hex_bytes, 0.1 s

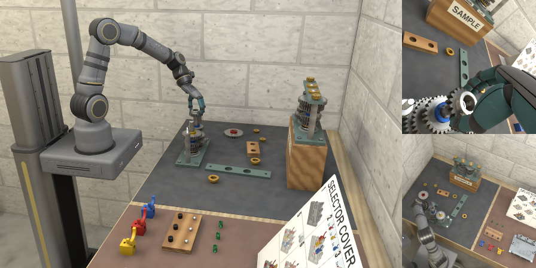R -21 484 1294, 0 100 0, 67 0 -74, 41, tips 12 13 104, 20 66 105, 5 67 105. Base. Camera 1478, 0 41 91, 100 0 0

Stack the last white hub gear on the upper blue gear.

7FC7FD863800800800ACB800800800800800800800800800800800800
